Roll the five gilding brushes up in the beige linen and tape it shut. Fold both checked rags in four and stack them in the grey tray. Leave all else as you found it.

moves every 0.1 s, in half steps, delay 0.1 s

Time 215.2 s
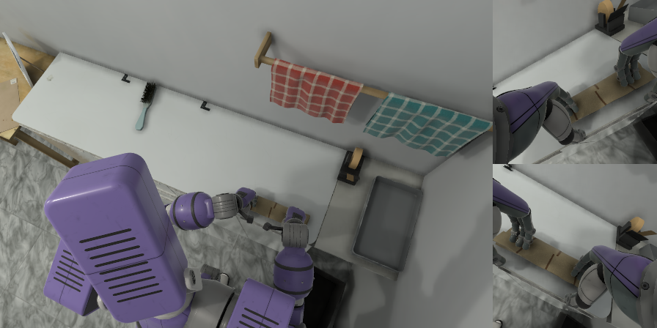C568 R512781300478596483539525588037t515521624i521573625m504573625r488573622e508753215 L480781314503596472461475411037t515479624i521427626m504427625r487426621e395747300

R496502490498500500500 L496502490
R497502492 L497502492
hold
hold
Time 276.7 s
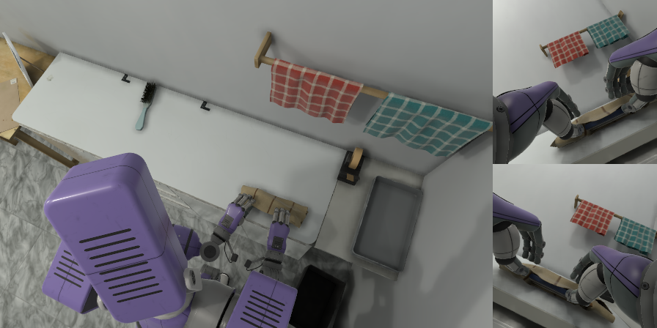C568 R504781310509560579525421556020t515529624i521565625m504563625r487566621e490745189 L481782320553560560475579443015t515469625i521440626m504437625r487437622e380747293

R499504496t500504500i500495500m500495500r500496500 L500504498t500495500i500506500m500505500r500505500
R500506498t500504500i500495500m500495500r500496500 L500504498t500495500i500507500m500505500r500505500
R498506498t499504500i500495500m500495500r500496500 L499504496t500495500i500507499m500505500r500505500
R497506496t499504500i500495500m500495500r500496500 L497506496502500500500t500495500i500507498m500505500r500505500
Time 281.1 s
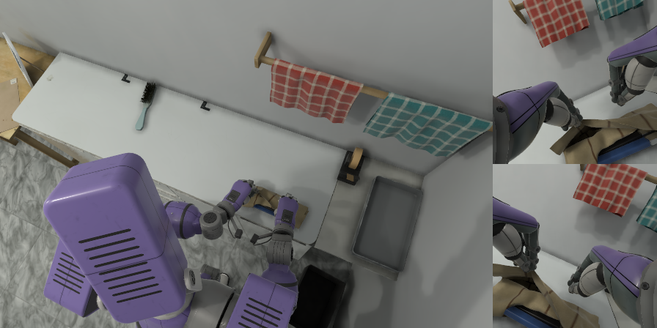C568 R509769320495587549537456582000t513540625i521549625m504549625r488548621e497751202 L486770330540587529464544418000t514456625i522451625m503450626r487453622e382741305

R510492523487500506500t501504499i501501500 L510492523485500507500
R509496517489500504500t501505499m500499500 L509494517489500504500
R506496511492500503500m500499500r500501500 L506496511492500503500
R501498506t501504499
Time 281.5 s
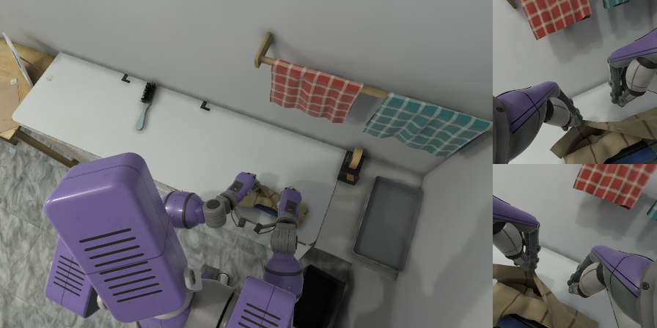C568 R511768325491591541538465586000t513540625i521548625m504550625r488551621e502753212 L488768334536591520462534414000t514456625i522450625m503450626r487453622e385739310

Rt501503499
R500500500i500503501r500501500
hold
Ri500502500
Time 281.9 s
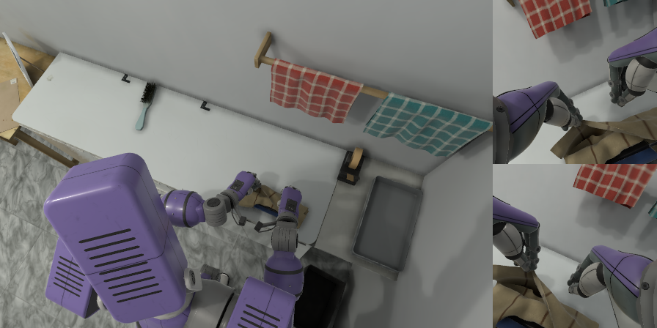C568 R511768325491591541539466586000t513540625i521549625m504550625r488552621e502753212 L488768334536591520462534414000t514456625i522450625m503450626r487453622e385739311

Rt501504499r500501500
hold
Rt501503499
Rr500501500
hold
hold
Rt501504499r500501500
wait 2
Rr500501500
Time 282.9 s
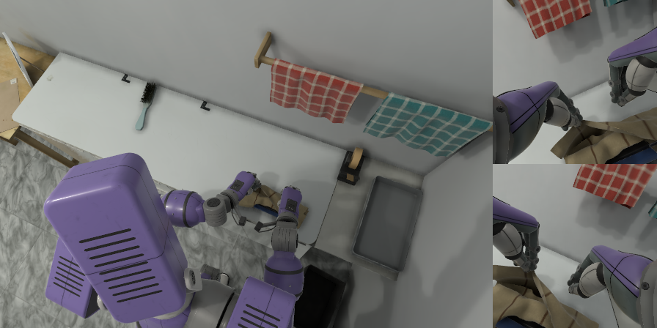C568 R511768325491591541539465586000t513540625i521548625m504550625r488555621e502753212 L488768334536591520462534414000t514456625i522450625m503450626r487453622e385739311

hold
hold
Rr500501500
hold
hold
Rr500501500
hold
hold
Rr500501500
Rt501503499
hold
Rr500501500
Rt501504499
hold
Rr500501500
hold
hold
Rr500501500
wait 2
Rr500501500
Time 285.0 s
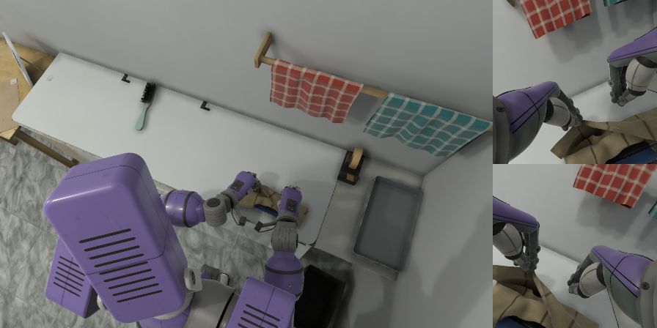C568 R511768325491591541539465586000t513540625i521548625m504550625r488560621e502753212 L488768334536591520462534414000t514456625i522450625m503450626r487453622e385739311

hold
Ri501503501
Rr500501500
Rt501503499
Ri500502500
Rt501503499i500501500r500501500
hold
Rt501504499
Rr500501500
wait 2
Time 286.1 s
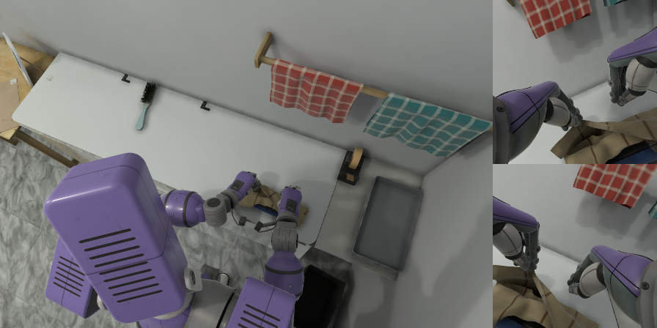C568 R511768325491591541539465586000t513540624i522548625m504550625r488563621e502753212 L488768334536591520462534414000t514456625i522450625m503450626r487453622e385739311

hold
Rr500501500
hold
hold
hold
Rr500501500
hold
hold
hold
Rr500501500
hold
Rt501503499
hold
hold
Rt501504499
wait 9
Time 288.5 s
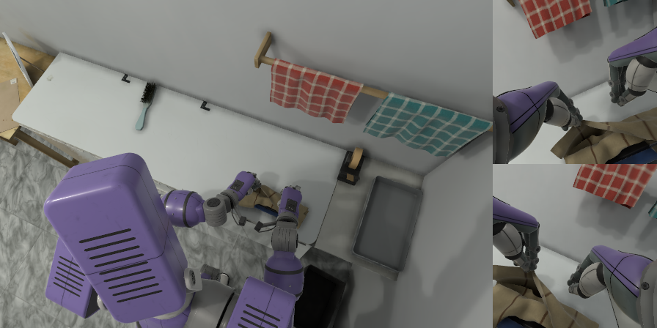C568 R511768325491591541539465586000t513540624i522548625m504550625r488565621e502753212 L488768334536591520462534414000t514456625i522450625m503450626r487453622e385739311

hold
hold
hold
hold
hold
hold
hold
hold
hold
Rt501503499
hold
hold
Rt501504499
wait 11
Rt501503499
hold
hold
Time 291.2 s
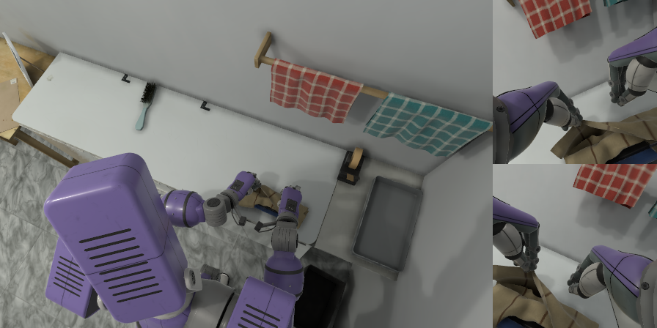C568 R511768325491591541539465586000t513540624i522548625m504550625r488565621e502753212 L488768334536591520462534414000t514456625i522450625m503450626r487453622e385739311

Rt501504499
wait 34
Ri500502500
hold
hold
hold
hold
hold
hold
hold
hold
hold
hold
hold
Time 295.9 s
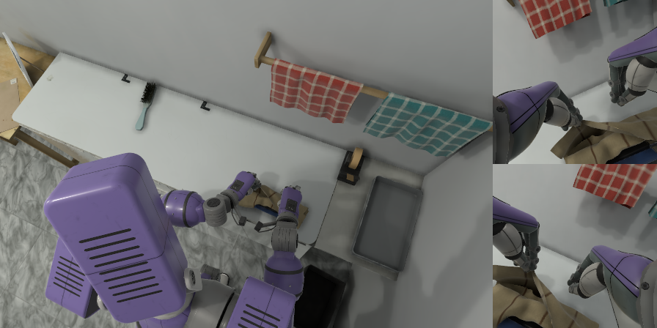C568 R511768325491591541539465586000t513540624i521549625m504550625r488565621e502753212 L488768334536591520462534414000t514456625i522450625m503450626r487453622e385739311

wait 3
Rt501503499
Ri501502500
hold
R500500498t501504499 L503498504
R497502492 L504498510
R496504487502498498500 L507498517
R493504481504498497500 L510498523502502500500
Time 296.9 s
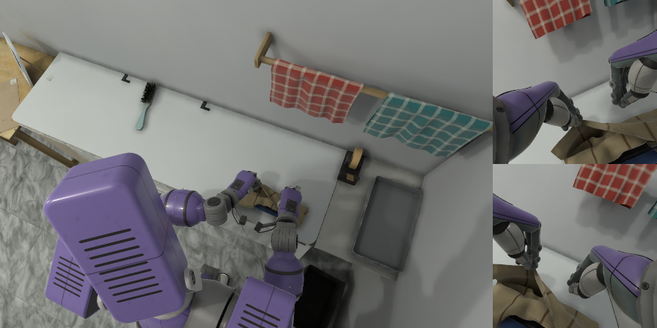C568 R511768324491591541539465586000t513540624i522548625m504550625r488565621e502753211 L488768335536591520462534414000t514456625i522450625m503450626r487453622e386739311

R490504477504500497500 L513498526
R488506476506500497500 L513500528e511490516
R488510476506500497500 L511502531
R490510475506500499500 L511508529
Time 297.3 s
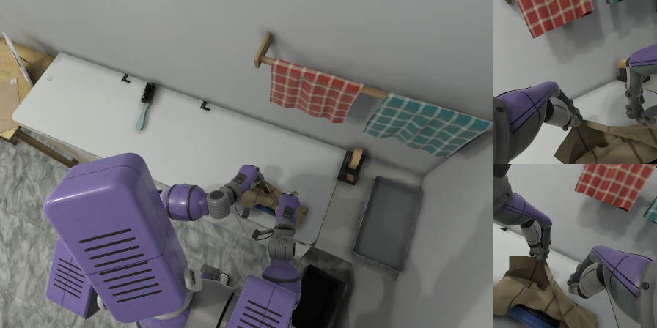C568 R509769319493590544537461585000t513540624i522548625m504550625r488565621e498751203 L491768341536591521461534414000t514456625i522450625m503450626r487453622e388737314

R490510477506500499500 L510512525
R493508481504500497500 L509510517
R496504489 L506508509
R497502494502500500500
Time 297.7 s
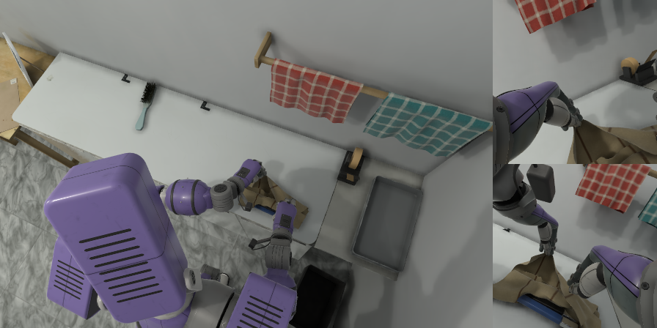C568 R507771315494588547536458583000t513540624i522548625m504550625r488565621e496749198 L493770346536591520461534414000t514456625i522450625m503450626r487453622e390737315

hold
hold
L498500500
hold
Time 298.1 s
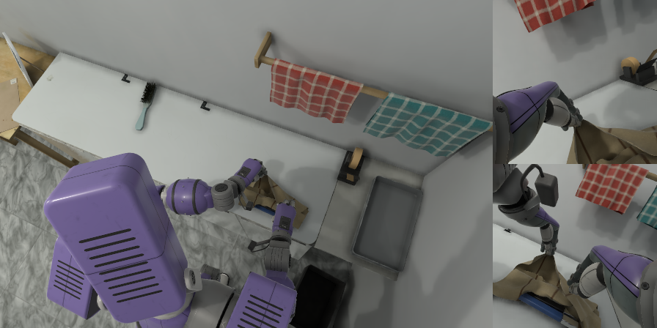C568 R507771314495588548536457583000t513540624i522548625m504550625r488565621e495749197 L493771346536591520461534414000t514456625i522450625m503450626r487453622e390737315

hold
hold
hold
hold
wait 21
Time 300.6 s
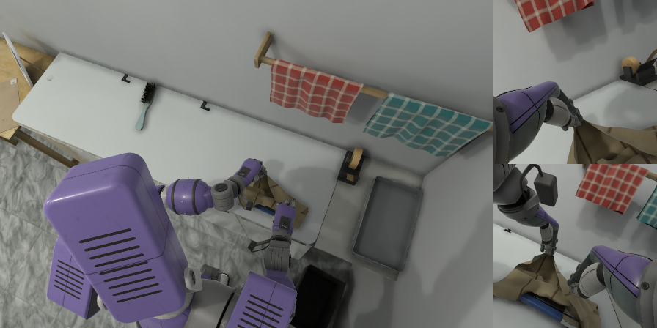C568 R507771314494588548536457583000t513540624i522548625m504550625r488565621e495749197 L493770346536591520461534414000t514456625i522450625m503450626r487453622e390737315

hold
hold
Ri500502500
hold
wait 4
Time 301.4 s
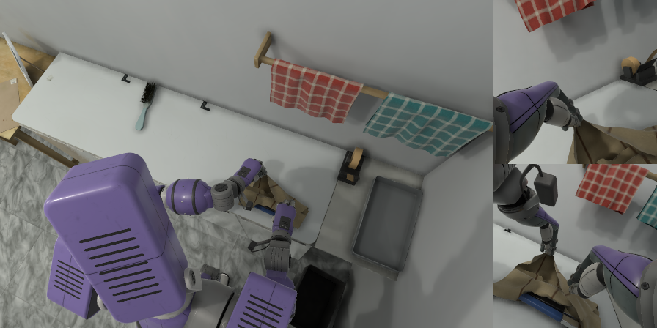C568 R507771314494588548536457583000t513540624i522548625m504550625r488565621e495749197 L493771346536591520461534414000t514456625i522450625m503450626r487453622e390737315

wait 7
Rt501503499
hold
hold
hold
hold
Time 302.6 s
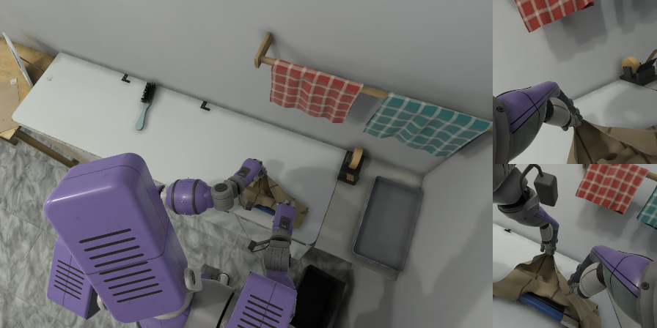C568 R507771314494588548536457583000t513540624i522548625m504550625r488565621e495749197 L493771346536591520461534414000t514456625i522450625m503450626r487453622e390737315

Rt501504498
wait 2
Rt501505499
Rt501504499i501503500r500501500
R499500504t501494501i502512502m500509501r500506501
R497498509t500476502i502528503m499527503r500517501
R494498513t501465501i503537502m500536501r500522500
R493496517502500500500t500470499i500529499m500525499e505506515
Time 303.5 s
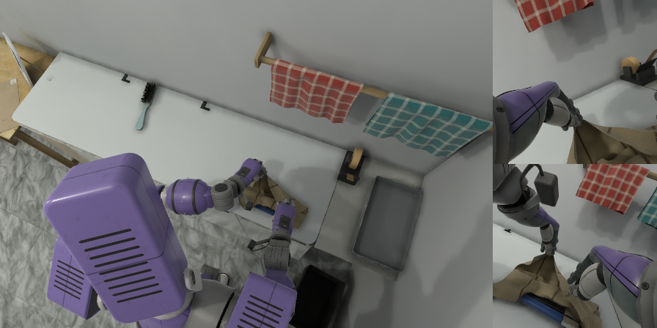C568 R506771315495588548536457583025t514526626i523565629m504567628r488576622e495750199 L493770346536591521461534414000t514456625i522450625m503450626r487453622e390737315

R493496519t501483498i498519497m501515497r500509499e511506516
R493498519i497508498e509506517
R493498519502500498500e501506518
R493500517t501500500e497506517
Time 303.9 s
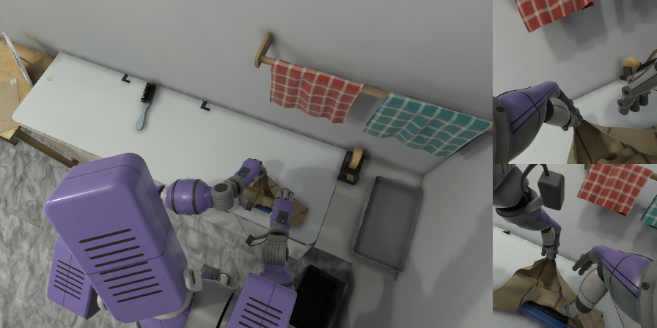C568 R505770320495587548536456582071t514503624i522590626m504588625r488589621e496751203 L493770346536591521461535414000t514456625i522450625m503450626r487453622e390737315

R493498517502500500500e501506516
R495498517t500501500i500499499e505504515
R497500519502500500500e509504517
R498500521i500499500e509504517
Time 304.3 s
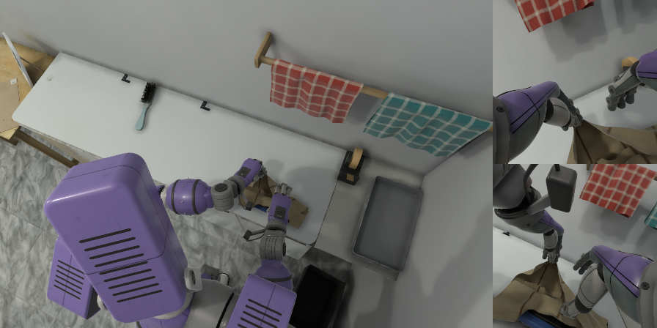C568 R503770324496587550536455582070t515504624i521590625m504589625r488589621e497752206 L493770346536591521461535414000t514456625i522450625m503450626r487453622e390737315

R497500519502502500500e511504518
R497500519e511504516
R499502518502500498500e511504518
R499500520e511502518
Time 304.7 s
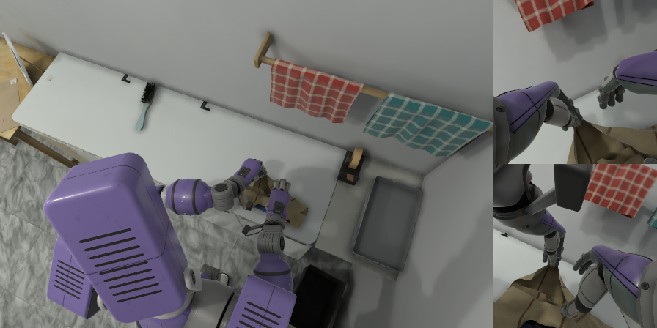C568 R503770328496586551536454581070t515504624i521589626m504589625r488589621e499753210 L493771346536591520461534414000t514456625i522450625m503450626r487453622e390737315

R499504518502500500500e507502517
R501506518e500502514
R501512516502500500500e496504513
R501510518
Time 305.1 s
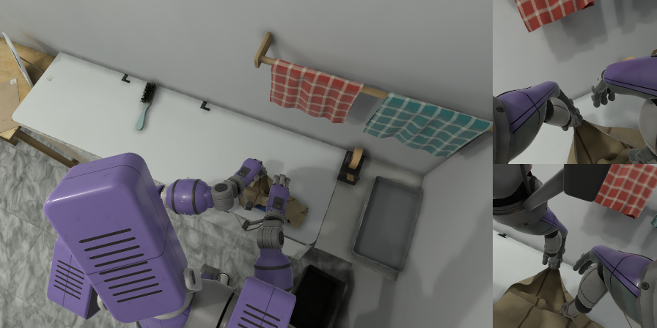C568 R503771332497586552536453580070t515504624i521589626m504589625r488589621e500754214 L493770346536591521461534414000t514456625i522450625m503450626r487453622e390737315

R501512516502500500500
R503512516e510500512
R503514516502500498500e516500511
R502512514e512500512
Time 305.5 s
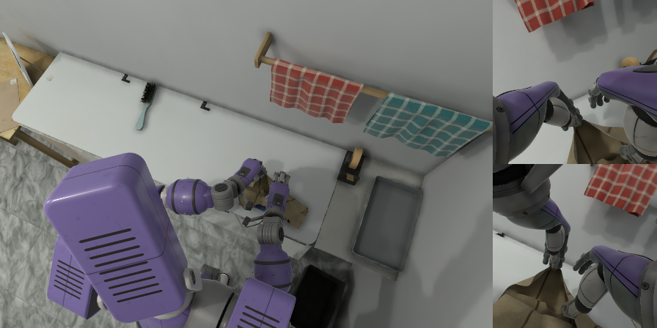C568 R503774336497585553536451580070t515504624i521589626m504589625r488589621e501754217 L493770346536591521461535414000t514456625i522450625m503450626r487453622e390737315

R504512513502500500500
R505510515
R507510515
R507510515
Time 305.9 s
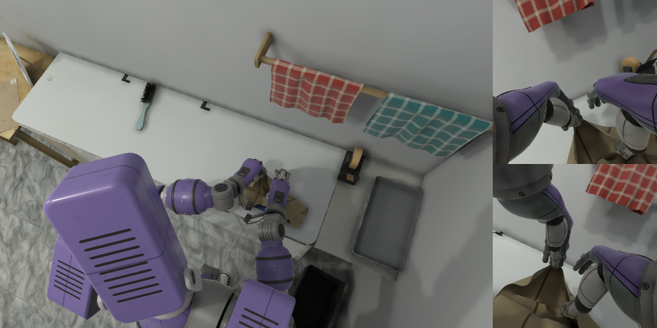C568 R504776339498584554535450579070t515504624i521589626m504589625r488589621e502754219 L493770346536591521461534414000t514456625i522450625m503450626r487453622e390737315

R509510515
R509510517
R509510515
R510508512
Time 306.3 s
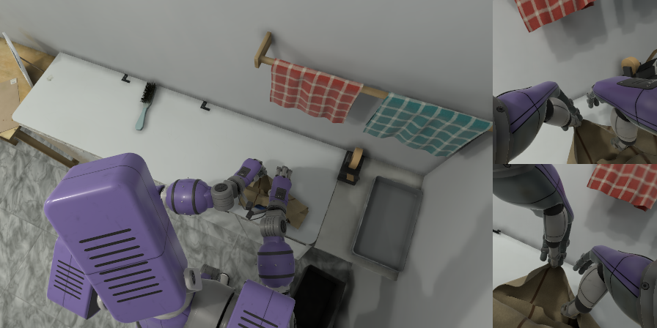C568 R506779343498584554535450579070t515504624i521589626m504589625r488589621e503754223 L493771346536591521461534414000t514456625i522450625m503450626r487453622e390737315

R510508510
R507506507
hold
hold
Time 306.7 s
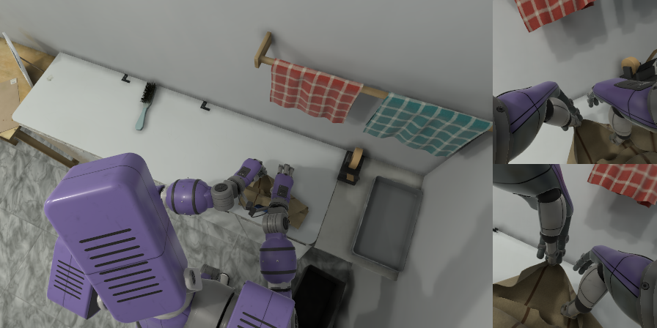C568 R507780345498584554535450579070t515504624i521589626m504589625r488589621e504754224 L493771346536591520461534414000t514456625i522450625m503450626r487453622e390737315

hold
R503500504500500498500
R505500507501502496500
R510498510501504492500e493502509 L500500502
R514498510500506490500e498500511 L503500504500498500500
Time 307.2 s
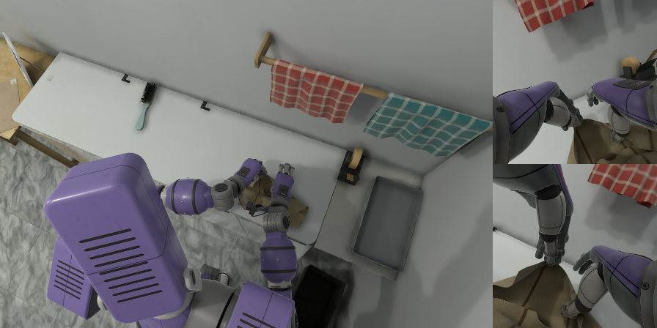C568 R509780346500584554535449579070t515504624i521589626m504589625r488589621e503755226 L493771346536591520461534414000t514456625i522450625m503450626r487453622e390737315

R516498509502506489500e499500508 L503502506
R516498507502506489500e497500507 L501502506
R517498505502504489500e499500504 L501502506
R519498503502504489500e503500504 L501502508502500500500
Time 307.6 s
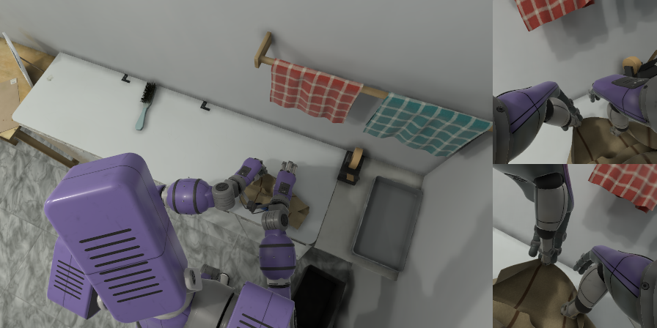C568 R512780348509583555534445577070t515504624i521589626m504589625r488589621e503754227 L493771348536591521462534414000t514456625i522450625m503450626r487453622e391737315

R520500499501506492500e506500501 L501506508
R520500499501506492500e508500501 L503506508502500500500
R518498499501504494500e508498499 L503504508504500499500
R518500497501504494500e508498499 L501506508
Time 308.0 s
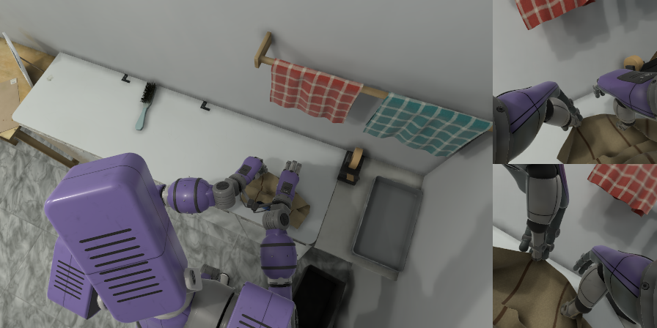C568 R517780348517582555533443575070t515504624i521589626m504589625r488589621e505754228 L494772349536591522462536415000t514456625i522450625m503450626r487453622e391737315

R520500497501504494500e506498499 L501506508502500498500
R520500497499504494500e504500499 L503506508502500498500
R520500499e504500499 L503506508504500497500
R520500499499502496500e506498501 L501508508
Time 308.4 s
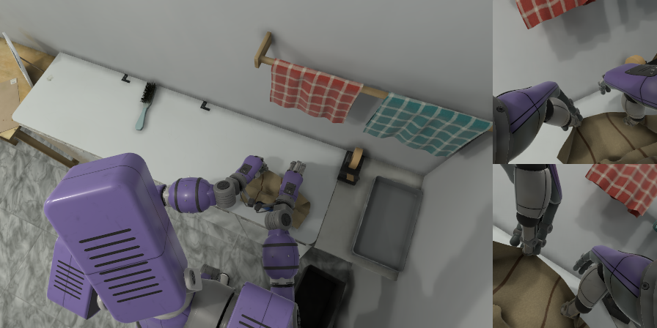C568 R521779347522581555533441574070t515504624i521589626m504589625r488589621e506754227 L495773351537590524463538415000t514456625i522450625m503450626r487453622e391737315

R520500497499504496500 L501508506504500499500
R520500497497504496500 L503508506504500499500
R518502497497502496500 L503508506
R518500497499502496500 L503506508504500497500
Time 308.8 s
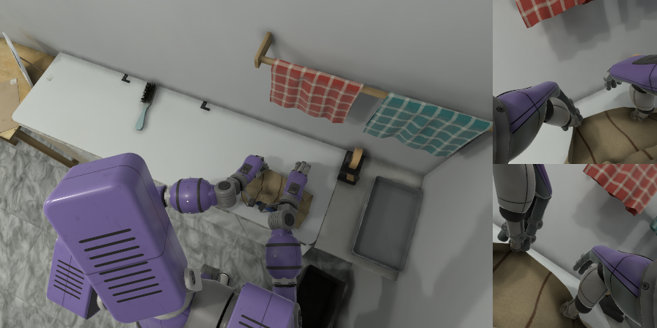C568 R526779346525581553533441574070t515504624i521589626m504589625r488589621e507754227 L495775353538589526463540416000t514456625i522450625m503450626r487453622e392738314

R516500497 L501506506
R512500498 L501504504
hold
hold
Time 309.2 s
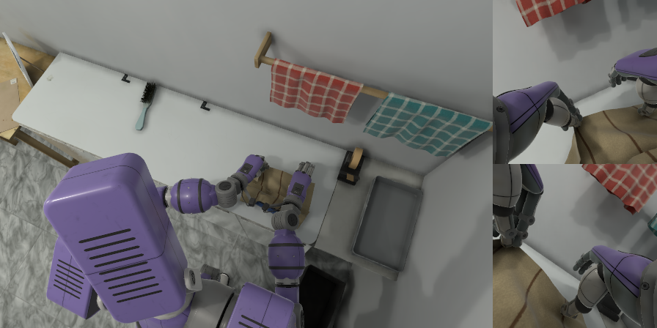C568 R529779346527581553533441574070t515504624i521589626m504589625r488589621e508753227 L495776354539588528463542417000t514456625i522450625m503450626r487453622e392738314

hold
hold
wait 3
R500494498496500501500t500507501i500496500m500495501r500494500 L500502502500502502500
R499488494495500505500t500512501i500490500m500489501r500489500 L501504504502504502500
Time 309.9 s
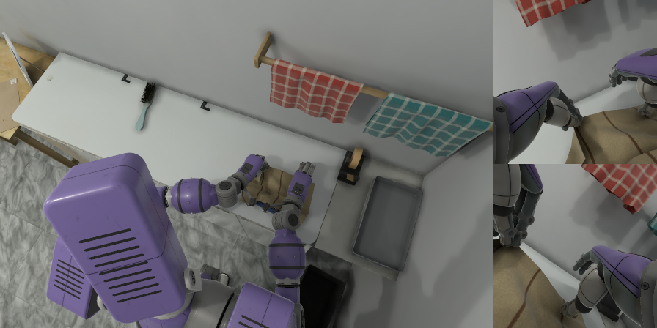C568 R529779346526581552533442574068t515505624i521588626m504588625r488588621e509753227 L496776354538588527463542417000t514456625i522450625m503450626r487453622e392738314

R496484489493498509500t500512500i500489500m500489500r500489500 L501506508503506504500
R493482483490496512500t500503500i500499500m500500499r500496500 L499510508503508506500
R492478479488496512500i500499500m500498500r500499500 L502508510503508506500
R492480477490496512500t500498500m499500500r500499500 L502508510503508506500
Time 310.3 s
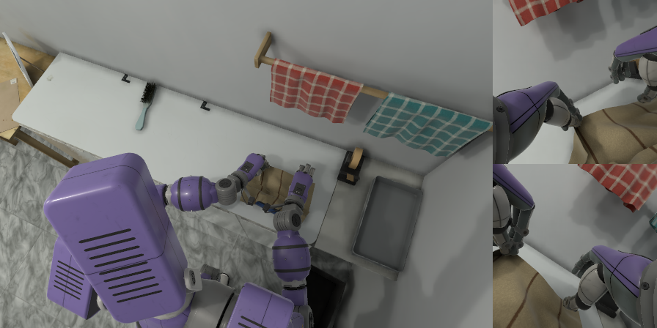C568 R528776343520586548535448578051t515515625i521581626m504581625r488579621e514752226 L496778356537589527458542420000t514456625i522450625m503450626r487453622e392737315

R490484475490496512500t500504500i500495500m500496500 L501508508503510506500
R487486474488496512500t500502500i500498500m500498500 L501508508503510506500
R487486472488496512500t500503500i500499500 L501508508503508506500
R489488471488496512500i500499500 L501508508503508506500
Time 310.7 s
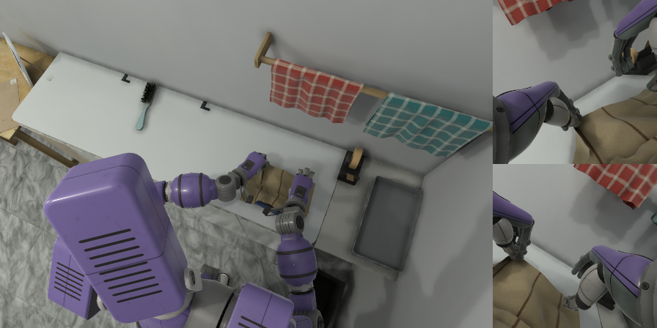C568 R525772337511591541537458583047t515516625i521578626m504577625r488578621e521749223 L496779357535590527451542424000t514456625i522450625m503450626r487453622e392736317

R489492469488496512500 L501508508501508506500
R487492470488498510500 L501508508501508504500
R482492469488500510500 L501508506503508504500
R482494467488500510500e514492489 L501506506503508506500
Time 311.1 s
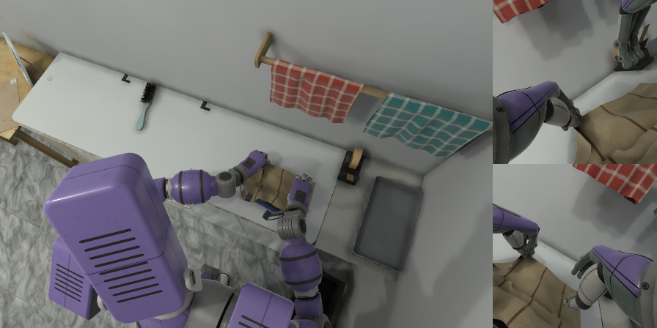C568 R522770330502595532539469587045t515517625i521577626m504577625r488578621e525747220 L496781359533591526444541428000t514456625i522450625m503450626r487453622e393734319

R482494467488498510500 L501506506503508506500
R480496467487498508500 L501508506503506504500
R480496467489500508500 L501508506503506504500e502490510
R480496465489500508500 L501506506503506504500
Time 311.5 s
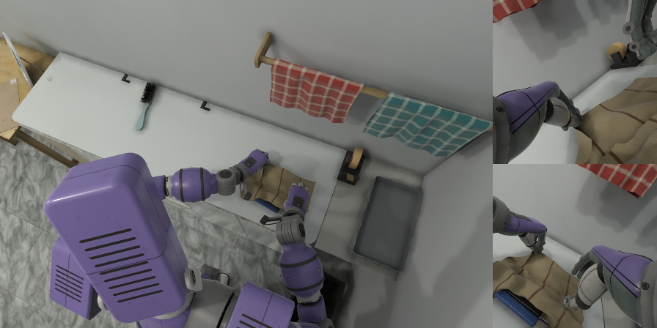C568 R517769321494597523540481590045t515517625i521577626m504577625r488578621e527746216 L497783360531591527439541433000t514456625i522450625m503450626r487453622e393732321

R480498467489498508500 L499506506501506504500
R480500469489498508500 L501506504501506504500
R485498474493500505500 L501504504503504504500
R488498480494500503500 L500504502
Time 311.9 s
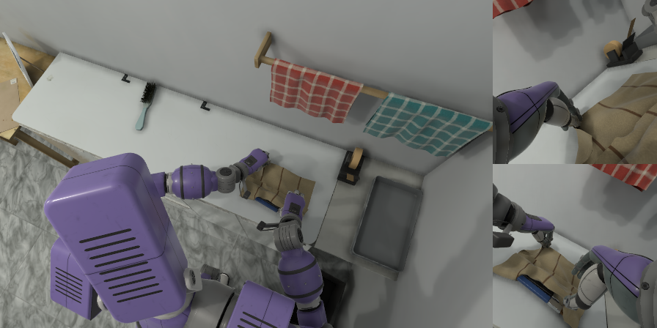C568 R512769314489598516540489591045t515517625i521577626m504577625r488578621e527745214 L497784362530592527435540436000t514456625i522450625m503450626r487453622e394731322

R494500489 L500502500500502500500
hold
hold
Li498510496
Lt502494498i499502499m501498499r499493501
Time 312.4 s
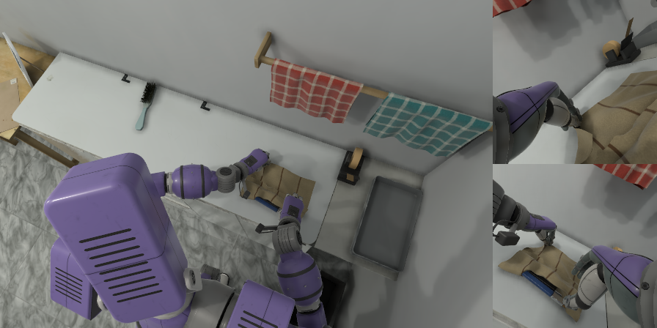C568 R512769312489598515540491591045t515517625i521577626m504577625r488578621e527745213 L497784362530592527434540436000t514456625i522450625m503450626r487453622e394731322

Lt501511500i500488501m500484501r499484501
Lt501523500i500479501m501479501r500476500
Lt502521499i500479500m501483499r500482500
Lt500517499i499486499m500488498r501491499
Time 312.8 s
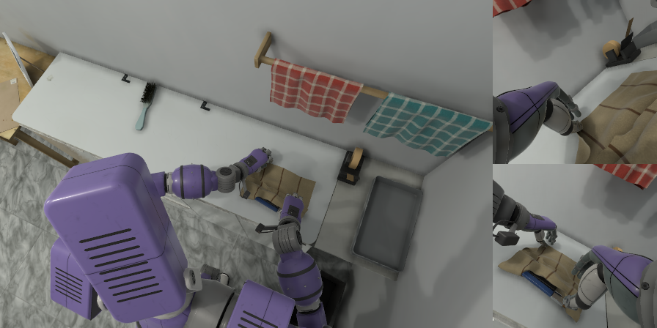C568 R512769312489598515540491591045t515517625i521577626m504577625r488578621e527745213 L497785362530592527434540436027t515473625i522432626m504431626r487431622e394731322

Lt500508499m500494499r501494499
hold
hold
hold
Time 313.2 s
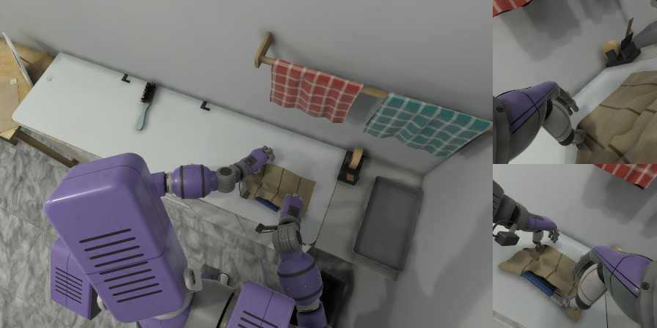C568 R512769312489598515540491591045t515517625i521577626m504577625r488578621e527745213 L497785362530592527434540436040t515481624i521426625m504425625r488425622e394731322

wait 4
L504496499502496500500
L506492497502490500500
L509488494504486497500
L513486494505482495500
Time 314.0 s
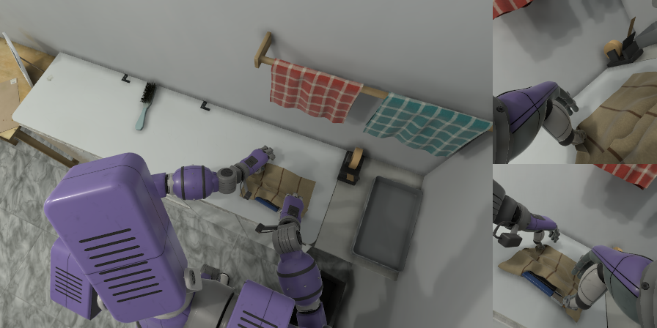C568 R512769312489598515540491591045t515517625i521577626m504577625r488578621e527745213 L497783361529591529438541433040t515481624i521426625m504425625r488425622e395732321

L513490494506480497500
L513492494506480497500
L509496494506480497500
L507498495505478495500
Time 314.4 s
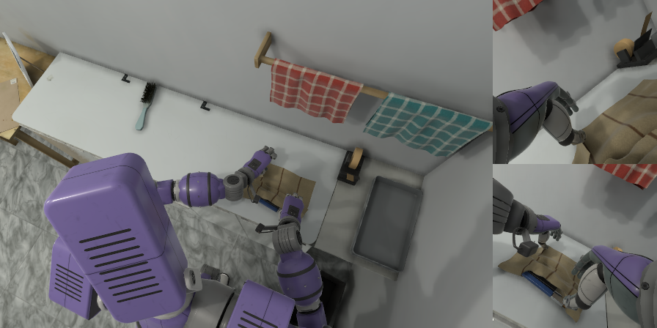C568 R512769312489598515540491591045t515517625i521577626m504577625r488578621e527745213 L500781360527589536448545428040t515481624i521426625m504425625r488425622e399736317

L504500489505480495500e523516480
L502502486505480495500
L499504484505480495500
L499506480505480495500
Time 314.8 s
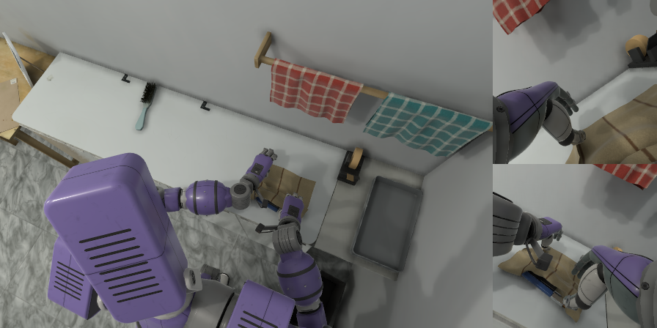C568 R512769312489598515540491591045t515517625i521577626m504577625r488578621e527745213 L500781358524587544463550421040t515481624i521426625m504425625r488425622e405741311

L497506484503484495500
L496506490502488498500
L499504494
L500500498502498500500
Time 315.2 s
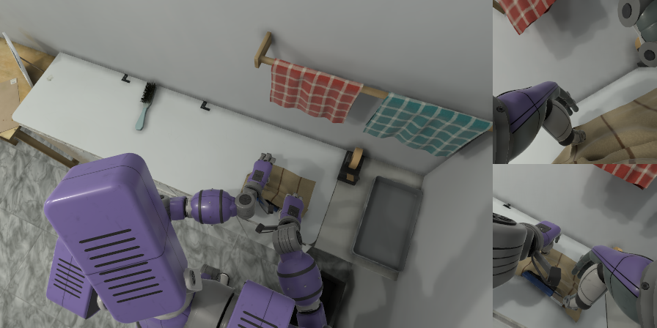C568 R512769312489598515540491591045t515517625i521577626m504577625r488578621e527745213 L500782355521585548473552419040t515481624i521426625m504425625r488425622e408744307

hold
hold
L496502503498500500500
L491504508496500501500
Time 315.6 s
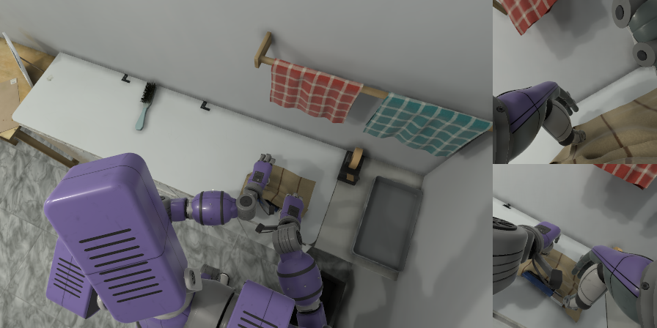C568 R512769312489598515540491591045t515517625i521577626m504577625r488578621e527745213 L500782355521585549474553419040t515481624i521426625m504425625r488425622e408744307

L488504512496502501500
L484504515496502501500
L485502517
L485500517498500500500
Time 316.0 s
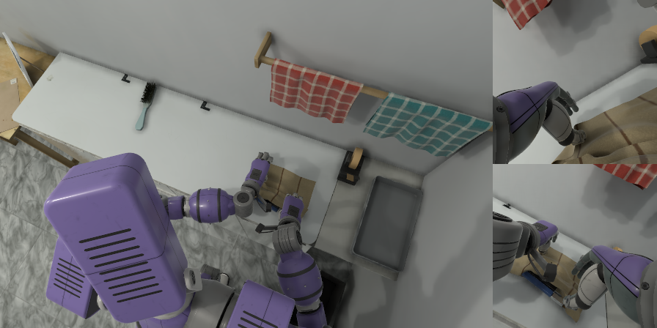C568 R512769312489598515540491591045t515517625i521577626m504577625r488578621e527745213 L497783358521586546473550418040t515481624i521426625m504425625r488425622e405743308

L485500517
L483500517e486492515
L483498519
L485498519
